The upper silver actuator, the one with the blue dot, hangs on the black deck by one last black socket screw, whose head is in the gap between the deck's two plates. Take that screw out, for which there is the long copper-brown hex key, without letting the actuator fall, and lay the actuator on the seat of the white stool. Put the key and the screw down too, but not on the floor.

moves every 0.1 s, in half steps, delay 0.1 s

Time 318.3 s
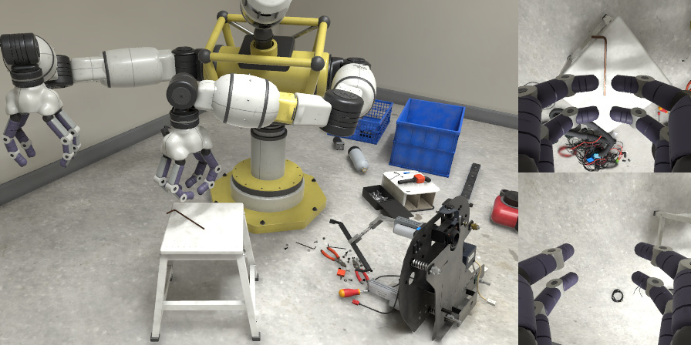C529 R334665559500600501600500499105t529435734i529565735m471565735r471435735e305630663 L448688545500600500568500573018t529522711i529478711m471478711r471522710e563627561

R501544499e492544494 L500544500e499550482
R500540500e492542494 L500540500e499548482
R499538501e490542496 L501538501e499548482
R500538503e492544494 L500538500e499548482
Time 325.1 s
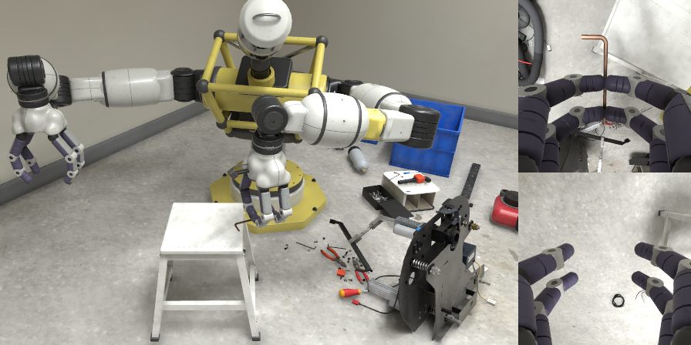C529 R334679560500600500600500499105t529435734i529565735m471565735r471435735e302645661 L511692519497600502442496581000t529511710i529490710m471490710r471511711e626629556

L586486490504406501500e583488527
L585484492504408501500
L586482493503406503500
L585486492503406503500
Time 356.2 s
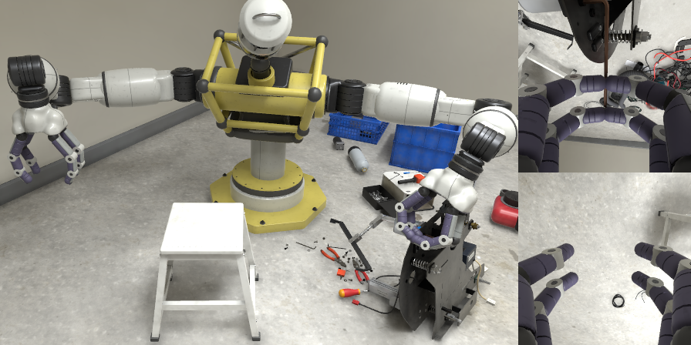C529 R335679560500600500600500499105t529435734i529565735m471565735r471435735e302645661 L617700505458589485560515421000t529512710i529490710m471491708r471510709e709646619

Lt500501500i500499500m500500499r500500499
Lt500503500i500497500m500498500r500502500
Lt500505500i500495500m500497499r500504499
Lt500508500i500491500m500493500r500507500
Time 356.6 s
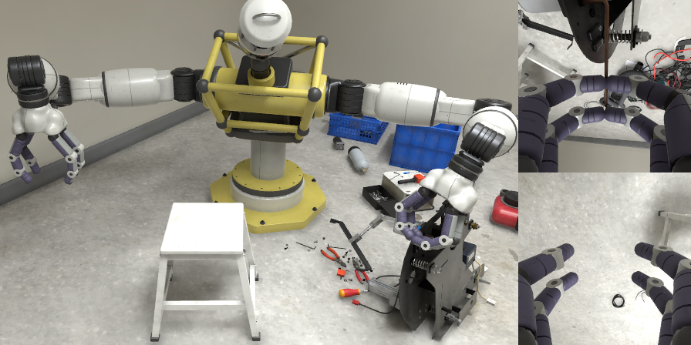C529 R335679560500600500600500499105t529435734i529565735m471565735r471435735e302645661 L617701505457589485560515421000t529513710i529489710m471489709r471512710e709646619

Lt500508500m500493501r500508500
Lt500503501i500495501m500494502r500507501
Lr500503501
Lm500498501
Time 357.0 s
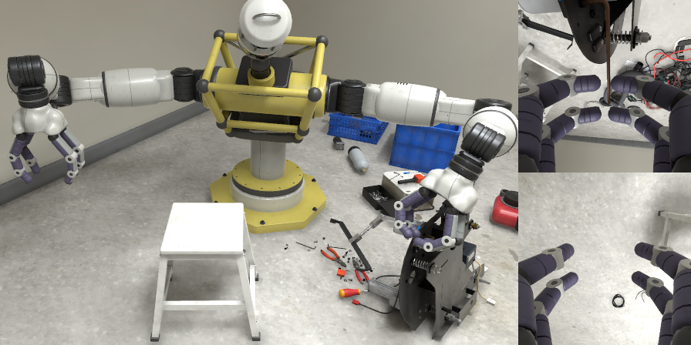C529 R335679560500600500600500499105t529435734i529565735m471565735r471435735e302645661 L617701506457589485560516422015t529521711i529481710m471481710r471521710e709646620

Lt500499500i500499500
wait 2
L500512497507498493500e490490482
L503524497514496486500
L510528504516498484500
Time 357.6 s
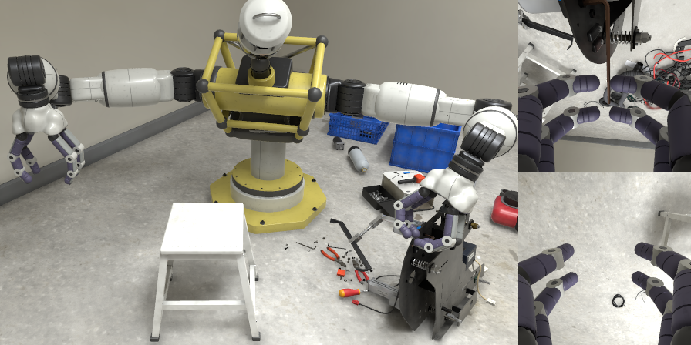C529 R335679560500600500600500499105t529435734i529565735m471565735r471435735e302645661 L617701505458590486561516422015t529520711i529480710m471480710r471521710e709646619

L520526514511498489500
R500498500 L528520523
L528516525
L520508517
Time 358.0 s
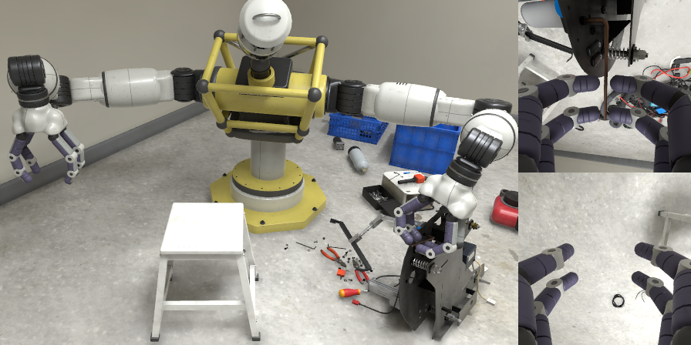C529 R335679560500600500600500499105t529435734i529565735m471565735r471435735e302645661 L621707508466594493563517425015t529520711i529480710m471480710r471521710e707645616

hold
R500500500
hold
L500500500501500499500
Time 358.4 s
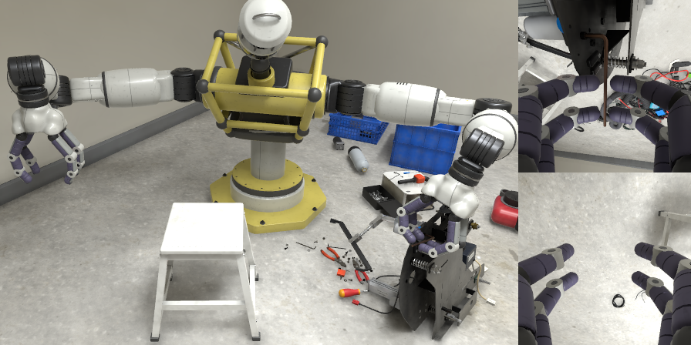C529 R334679560500600500600500499105t529435734i529565735m471565735r471435735e302646661 L623708510466594493563517424014t529520711i529480710m471480710r471521710e709646618

R500500500
Lt500495500i500505500m500505500r500495500
hold
Lt500495500i500505500m500505500r500495500
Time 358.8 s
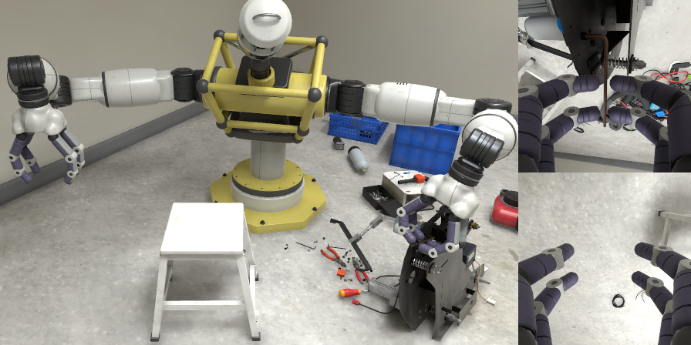C529 R334679560500600500600500499105t529435734i529565735m471565735r471435735e302646661 L623708510466594493563517425009t529517711i529482710m471482711r471518711e708646618

Lt500496500i500505500m500505500r500495500
Lt500496500i500505500m500505500r500495500
Lt500502500i500501500m500500499r500495500
Lt500498497i500505497m500505496r500495497
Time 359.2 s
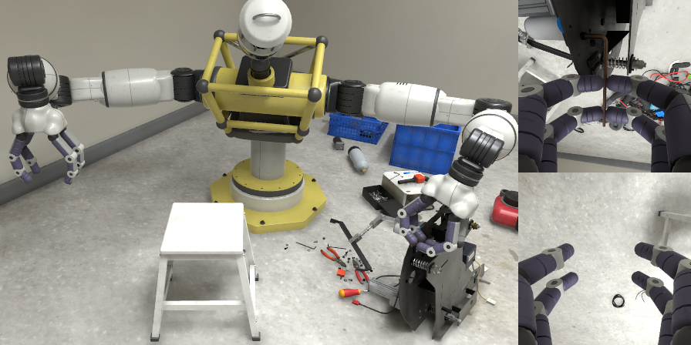C529 R334679560500600500600500499105t529435734i529565735m471565735r471435735e302646661 L623708510466594493563517425002t529514711i529486711m471486711r471514711e708646618

Lt500491493i500514491m500515491r500487491
Lt500485490i500522485m500523485r500478485
Lt500485491i500524485m500524485r500477485
Li500523486
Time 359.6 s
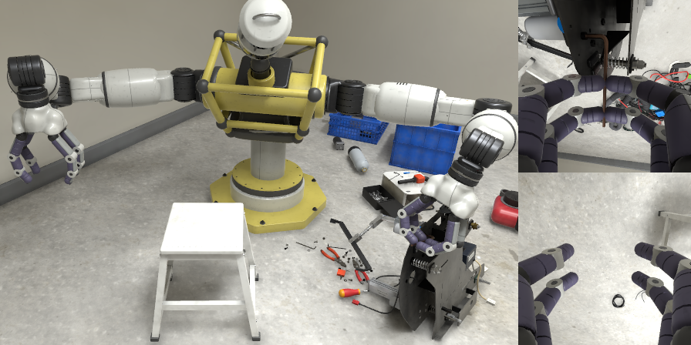C529 R334679560500600500600500499105t529435734i529565735m471565735r471435735e302646661 L623708510466594493563517425000t529513709i529488709m471488709r471512709e708646618

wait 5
L499498499
hold
hold
L501490501497500503500
L506482503496502504500
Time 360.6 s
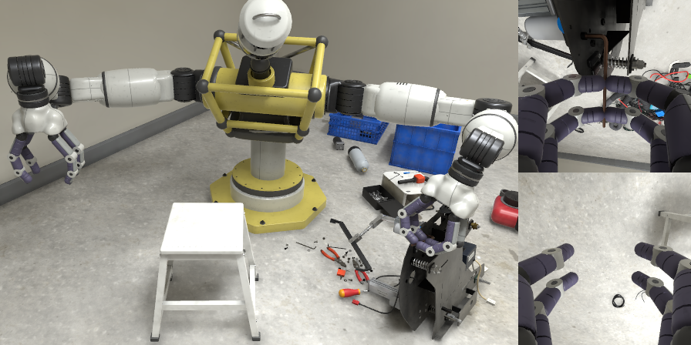C529 R334679560500600500600500499105t529435734i529565735m471565735r471435735e302646661 L623708510466594493563517425000t529512709i529489709m471488709r471512709e708646618

R500500500 L507482501
L504490499499504501500
L501494499499504501500t500487492m500522487r500479487
L503494497497504500500
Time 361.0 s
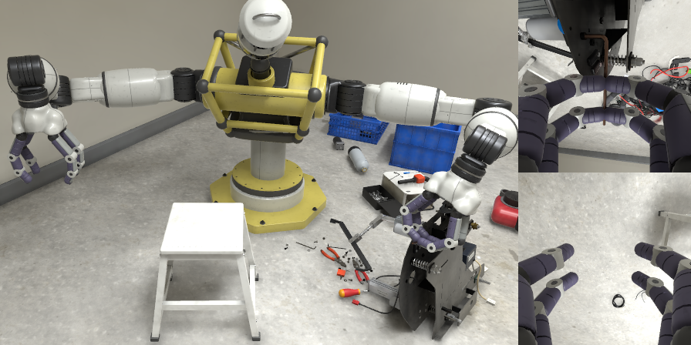C529 R334679560500600500600500499105t529435734i529565735m471565735r471435735e302646661 L624705510463593491561516423000t529510709i529491709m471490709r471510709e710646621

L501498496501502496500
L501506496507502493500i500521486m500522486
L501506496506502494500i500522485m500523485r500478485
R500500500 L503500497500502500500
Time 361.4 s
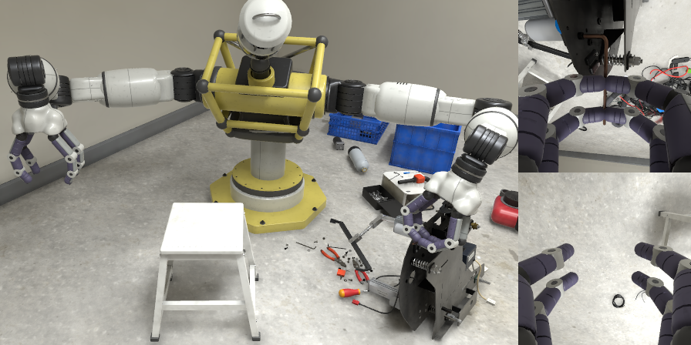C529 R334679560500600500600500499105t529435734i529565735m471565735r471435735e302646661 L624705510466594493560516422000t529510709i529491709m471490709r471510709e708646618

hold
hold
hold
R500500500 L500500500
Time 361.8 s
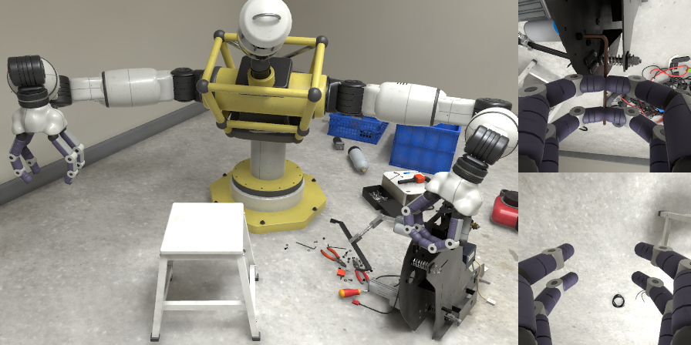C529 R334679560500600500600500499105t529435734i529565735m471565735r471435735e302646661 L625705509465593492560516421000t529510709i529491709m471490709r471510709e709646619

hold
L503498497
L507498496500498500500
L508498494500494503500
L508498494500492503500
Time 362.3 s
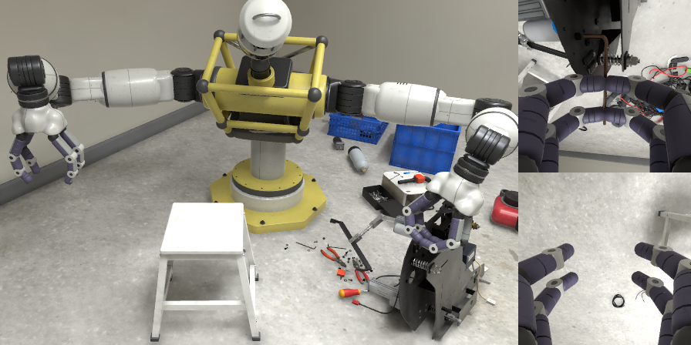C529 R334679560500600500600500499105t529435734i529565735m471565735r471435735e302646661 L626705509465593492561516423000t529510709i529491709m471490709r471510709e709646619

L506500494
hold
hold
hold
R534498494499498493500t500506500i500494500m500494500r500506500e501482499 L499484501
